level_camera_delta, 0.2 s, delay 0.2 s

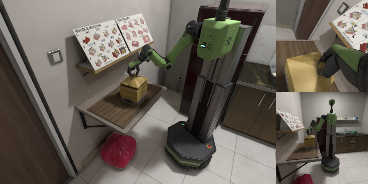R -39 578 1063, 0 100 6, -100 0 -6, 15, tips 15 28 124, 24 58 126, 6 59 125, -10 43 55. Base. Camera 828, 0 57 82, 100 1 0

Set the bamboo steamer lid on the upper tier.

R501490503493502512485t503518495i497488495m500493497r500500500 B500500500
